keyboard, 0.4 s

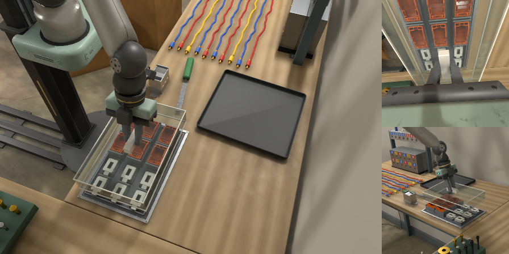R -134 677 438, -6 97 -25, 94 -3 -33, 19. Base. Camera 814, 1 82 57, 100 -2 0

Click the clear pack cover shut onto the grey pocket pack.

> a8 f2 w5 e1 x19
